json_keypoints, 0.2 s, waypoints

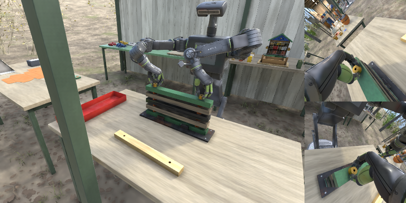R 511 -146 1017, -1 1 -100, -64 77 2, 19, tips 14 30 124, 24 64 125, 6 63 125, -10 42 56, -22 42 51. L 511 153 1016, 0 0 -100, -18 -98 0, 18, tips 13 -30 124, 24 -62 125, 7 -65 125, -10 -43 57, -22 -42 52. Base. Camera 1331 424 1399, -72 -52 -45, -59 81 0
{"right": {"points": [512.8, -147.5, 1136.6, 523.9, -160.9, 1016.3, 498.7, -130.8, 1017.0], "thumb": [14.1, 29.5, 123.7], "index": [23.5, 64.2, 125.3], "middle": [5.6, 63.2, 125.0], "ring": [-10.4, 42.3, 56.2], "little": [-21.8, 41.7, 51.0]}, "left": {"points": [511.6, 152.7, 1136.3, 507.8, 134.4, 1016.2, 514.9, 172.1, 1016.3], "thumb": [12.6, -30.1, 123.7], "index": [23.8, -62.4, 124.8], "middle": [6.9, -64.5, 125.5], "ring": [-10.0, -42.7, 57.0], "little": [-21.9, -41.7, 51.8]}, "base": [0.0, 0.0, 0.000]}

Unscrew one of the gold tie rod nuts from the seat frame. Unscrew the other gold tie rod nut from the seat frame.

{"right": {"points": [512.2, -147.0, 1137.0, 519.9, -153.1, 1016.8, 500.5, -139.2, 1017.2], "thumb": [18.1, 45.1, 119.2], "index": [22.1, 55.5, 122.7], "middle": [5.7, 55.6, 122.0], "ring": [-10.6, 42.4, 55.8], "little": [-21.3, 41.5, 51.1]}, "left": {"points": [511.4, 152.7, 1135.6, 511.9, 141.3, 1015.5, 509.9, 165.2, 1015.6], "thumb": [16.6, -49.0, 118.3], "index": [22.8, -55.9, 122.7], "middle": [5.8, -53.9, 121.4], "ring": [-10.1, -43.0, 56.4], "little": [-21.5, -41.7, 51.7]}, "base": [-0.1, 0.0, 0.000]}
